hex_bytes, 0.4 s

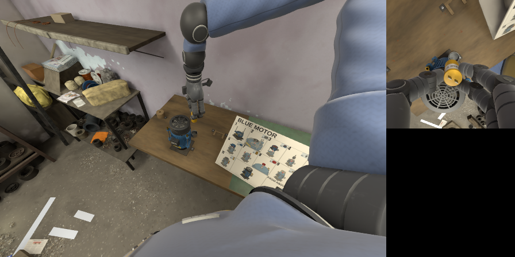R 3 440 487, 0 100 2, 39 2 -92, 19, tips 0 -20 176, 15 22 177, -15 20 178. Base. Head -20 49. Camera 712, 0 76 65, 100 0 0

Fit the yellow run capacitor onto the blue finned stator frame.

7D6822A1A800800800F8D800800800800800800800800800800800800800800
